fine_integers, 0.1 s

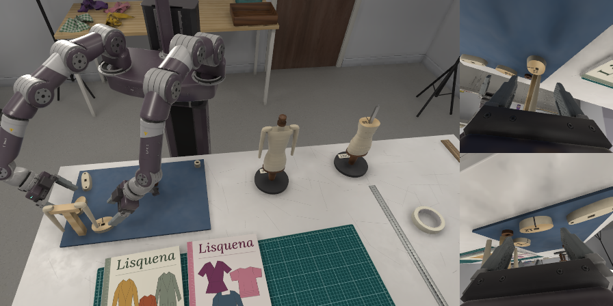R 520 -255 61, -8 66 -75, -99 -12 0, 94. L 560 -55 94, 23 -64 -74, 90 42 -9, 74. Base. Camera 1037 414 975, -67 -10 -73, -15 99 1
51955,-25548,6082,-19157,17030,7266,9400,56010,-5457,9424,13054,21256,-6111,7440,0,0,0

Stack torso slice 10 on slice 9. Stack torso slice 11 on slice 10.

51951,-25543,6091,-19160,17031,7271,9400,56041,-8327,6527,12173,21684,-5599,7440,0,-14,-3
